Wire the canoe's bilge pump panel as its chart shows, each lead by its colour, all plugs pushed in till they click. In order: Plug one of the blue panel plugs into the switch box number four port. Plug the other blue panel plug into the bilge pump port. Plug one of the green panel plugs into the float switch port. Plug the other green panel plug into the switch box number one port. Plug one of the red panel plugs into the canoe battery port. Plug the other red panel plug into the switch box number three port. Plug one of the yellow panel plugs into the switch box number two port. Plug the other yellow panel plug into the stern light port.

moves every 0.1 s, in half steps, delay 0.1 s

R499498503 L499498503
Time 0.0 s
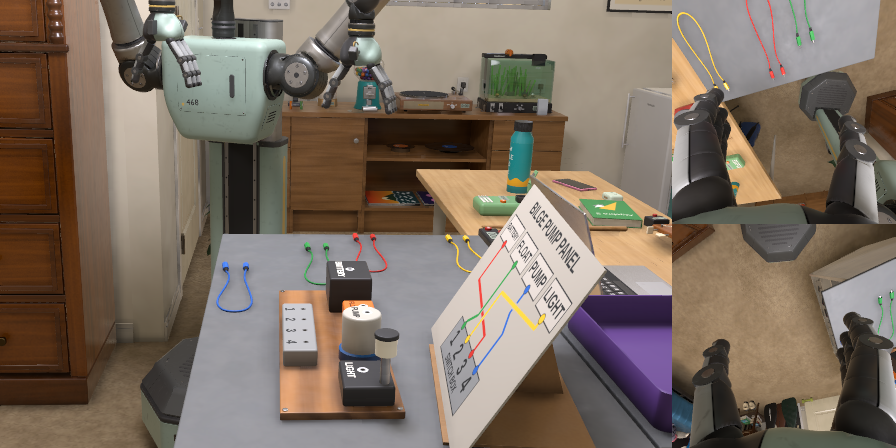C516 R402549714501600500596499471126t500425645i523574647m500574647r477574647e352477774 L515559695500600500404500528126t500576645i523426647m500426647r477426647e534485768

R497494504 L499492503
R497480504e502482499 L497480504e499482498
R497464504e501466497 L497462504e501464497
R499450503e503456498 L499450503e498454497
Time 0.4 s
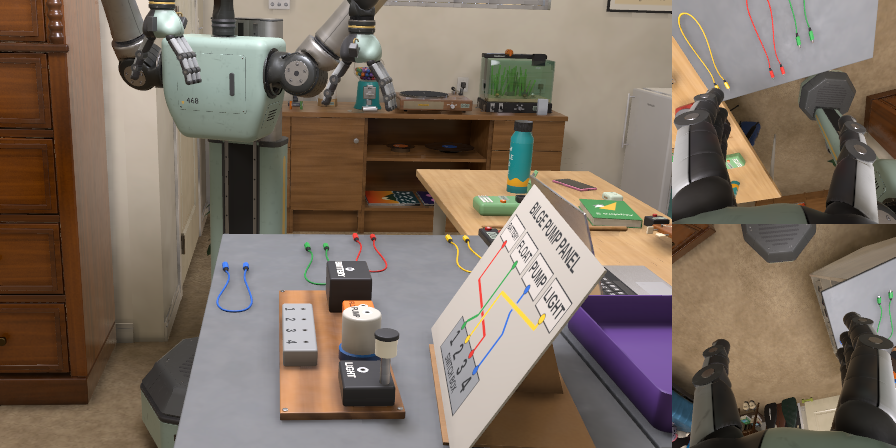C516 R402545714501600500596500471126t500425645i523574647m500574647r477574647e352473774 L515554695500600501404500528126t500576645i523426647m500426647r477426647e533481768

R499448503e508456502 L499446503e495454498
R499452503e505456502 L499450503e495456498
R497458504e501460497 L497458504e498458497
R497466504e496462493 L497466504e504462495
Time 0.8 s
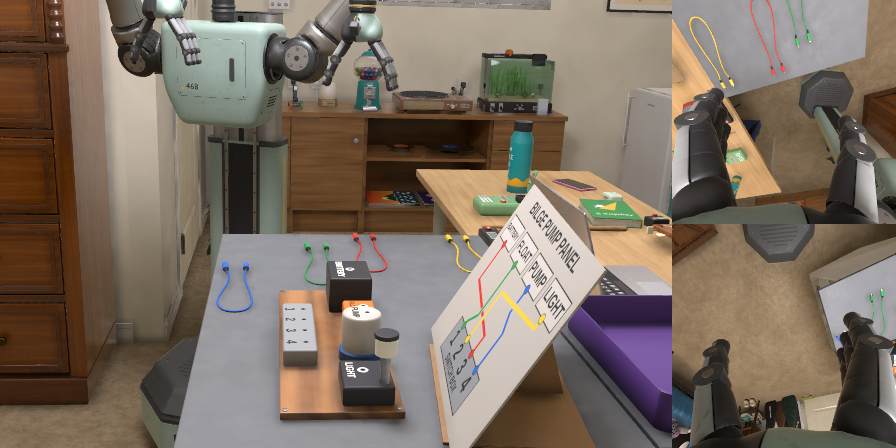C516 R402534714501600500596500471126t500425645i523574647m500574647r477574647e353463775 L515544695500600500404500528126t500576645i523426647m500426647r477426647e533471768

R499484503e495476491 Le509478495
R499496503 L499494503
hold
hold
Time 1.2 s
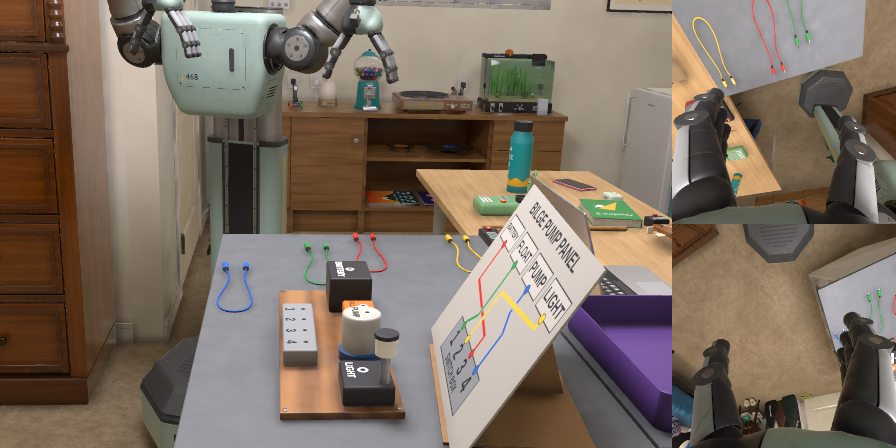C516 R402533714501600500596500471126t500425645i523574647m500574647r477574647e352460774 L515542695500600501404500528126t500576645i523426647m500426647r477426647e534468768

hold
hold
B501498502
B504495507
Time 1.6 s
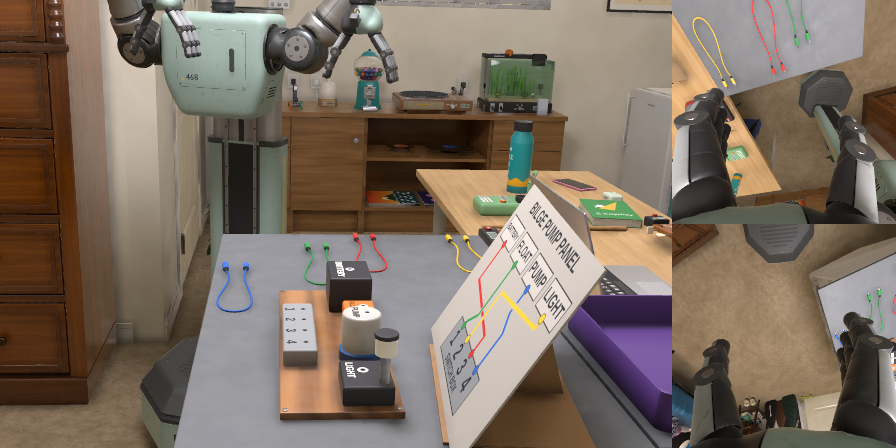C516 R402533714501600500596500471126t500425645i523574647m500574647r477574647e352460774 L515542695500600501404500528126t500576645i523426647m500426647r477426647e534469768

L497498502 B509491513
B513487519
B516483525
B520479530
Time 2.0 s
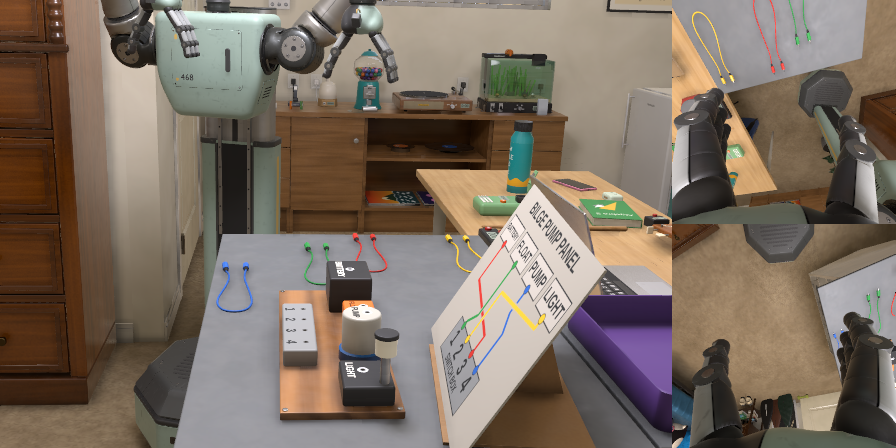C516 R401532710500600500597500475126t500425645i523574647m500574647r477574647e349460769 L515542696500600501403500524126t500576645i523426647m500426647r477426647e531468769

B523476535
B527472541
B530469546
B533466550
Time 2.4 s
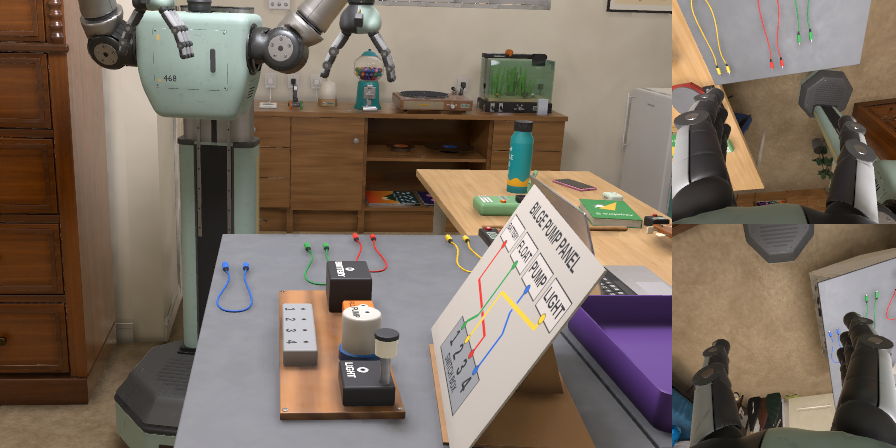C516 R399532701500600500599500486126t500425645i523574647m500574647r477574647e341460754 L514542700500600500401500513126t500576645i523426647m500426647r477426647e522468774

B537463556
B540460560
B543458563
B544456565
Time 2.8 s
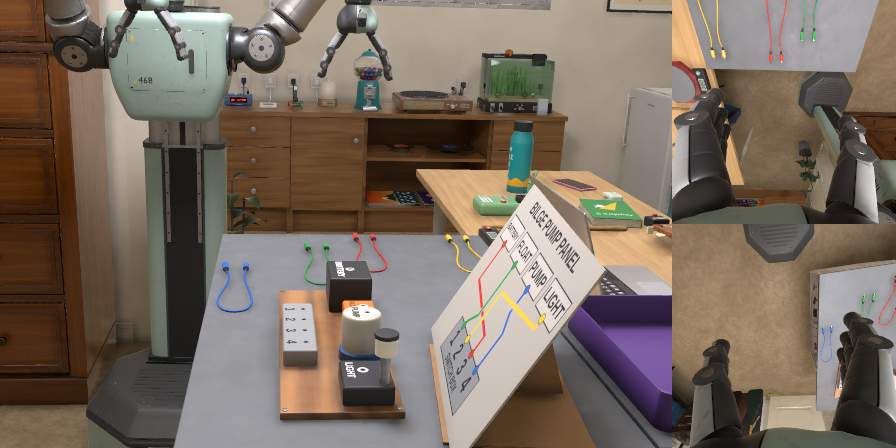C516 R399532686500600500600500503126t500425645i523574647m500574647r477574647e333460729 L512542704500600500400500496126t500576645i523426647m500426647r477426647e508468779

B547454570
B549452573
B550451574
B551450575
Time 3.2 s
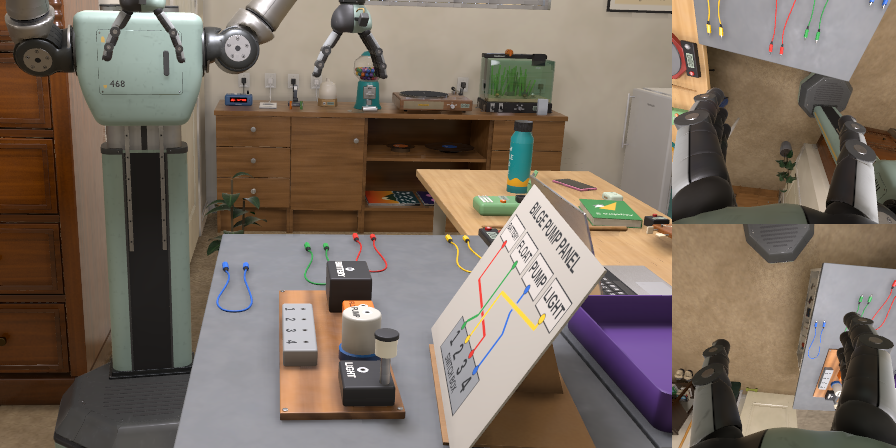C516 R402532667500600500597500524126t500425645i523574647m500574647r477574647e328460697 L509542709500600500403500475126t500576645i523426647m500426647r477426647e490468781

B553449577
B553449578
B553449579
B554448580
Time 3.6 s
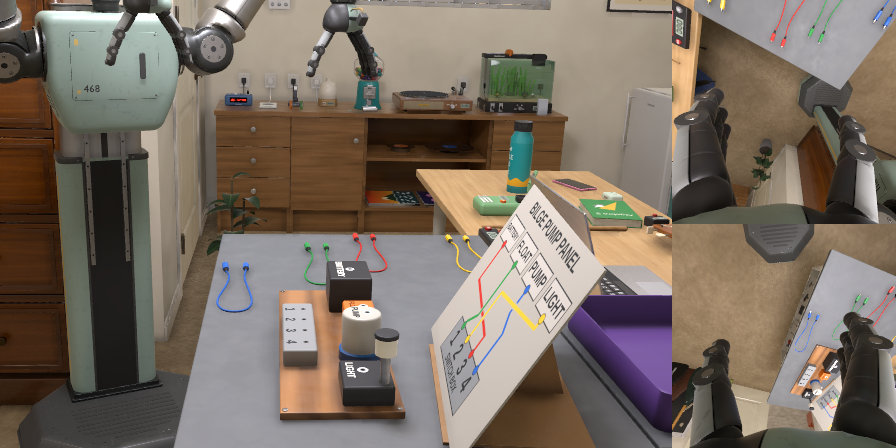C516 R411532646500600501587500549126t500425645i523574647m500574647r477574647e334460651 L503542715500600500413500450126t500576645i523426647m500426647r477426647e463469778

B553449578
B553449577
B551451574
B551451575
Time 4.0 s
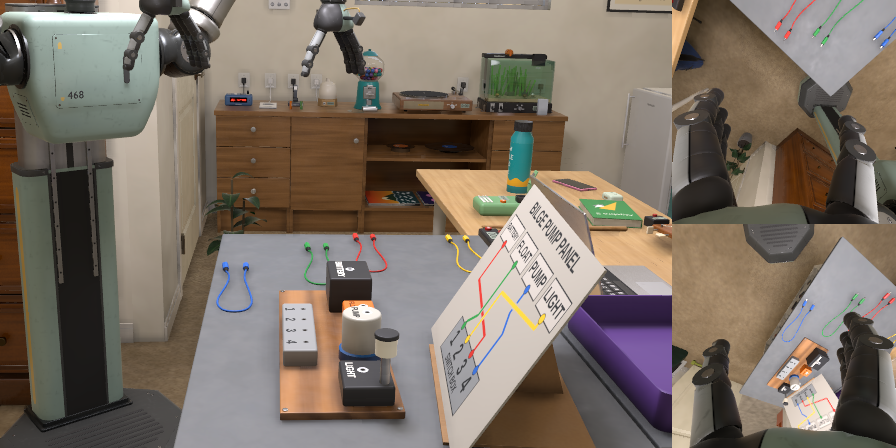C516 R422533631500600501576500565126t500425645i523574647m500574647r477574647e343460625 L498542717500600500425500434126t500576645i523426647m500426647r477426647e449469773

B549452573
B547454570
B544456565
B541459562
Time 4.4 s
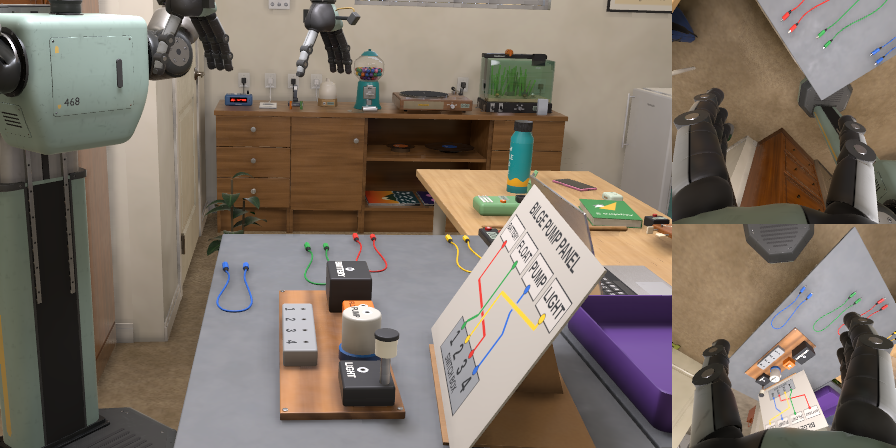C516 R436533619500600501560499580126t500425645i523574647m500574647r477574647e361460595 L492542719500600500441500419126t500576645i523426647m500426647r477426647e431469763

B539461559
B536464555
B533466550
B531469546
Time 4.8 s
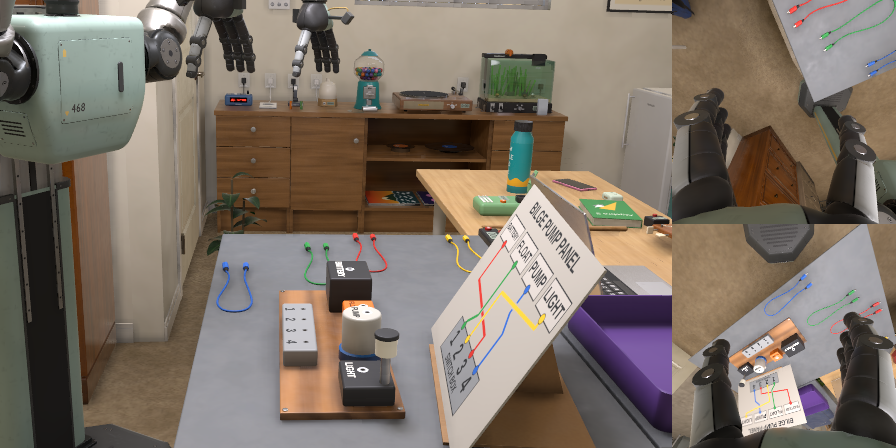C516 R450533612500600501545500589126t500425645i523574647m500574647r477574647e380460574 L487542720500600500456500410126t500576645i523426647m500426647r477426647e419469752

B528472541
B524475536
B519479530
B516483525
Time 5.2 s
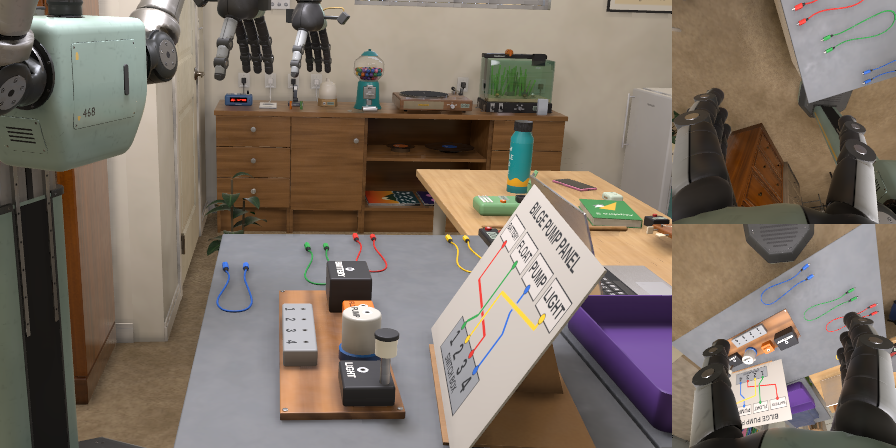C516 R460533607500600501534500594126t500425645i523574647m500574647r477574647e396460562 L484542720499600500467500405126t500576645i523426647m500426647r477426647e412469743

B512487519
B508491513
B504495507
hold
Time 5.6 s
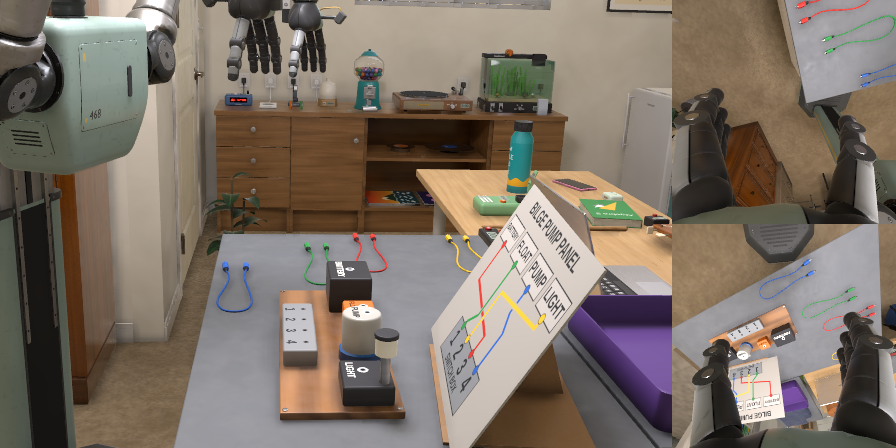C516 R464533606500600501529500596126t500425645i523574647m500574647r477574647e404460556 L482542720499600500472500404126t500576645i523426647m500426647r477426647e409469738

hold
hold
hold
hold
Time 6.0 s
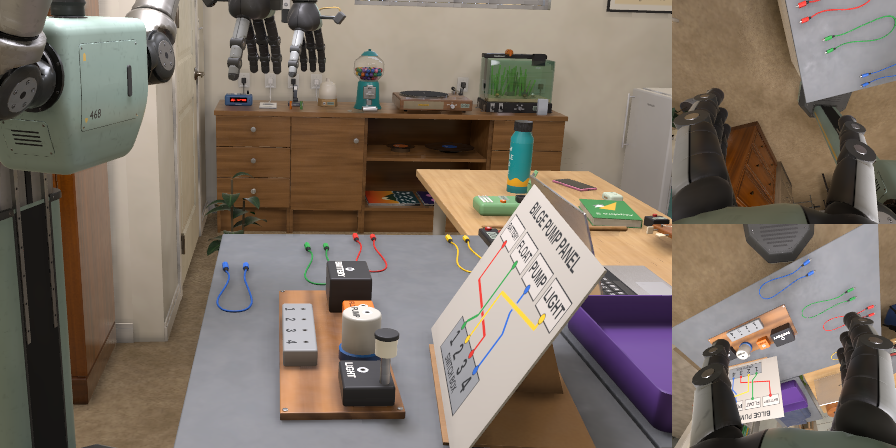C516 R464532607500600500529500596126t500425645i523574647m500574647r477574647e404460556 L482542720500600500472500404126t500576645i523426647m500426647r477426647e409469738

hold
L497498499
L497498502497498499500
L498498505494494497500
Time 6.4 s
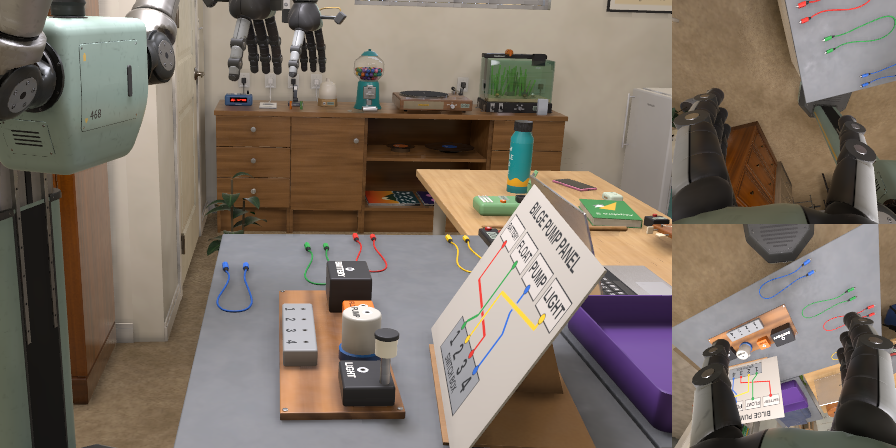C516 R464533606500600501529500596126t500425645i523574647m500574647r477574647e404460556 L482542720500600499473499404126t500576645i523426647m500426647r477426647e409469738

L500498509493490495500
L501498513490488494500
L502500515487486493500e484520525
L504502516484484493500e482524529
